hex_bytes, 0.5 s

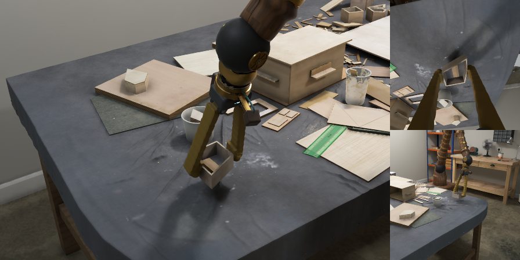R 13 630 924, -17 94 29, -86 0 -51, 85. Camera 1470, -2 51 86, 100 5 0

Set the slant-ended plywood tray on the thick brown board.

7577D07EC7FB8007F380A
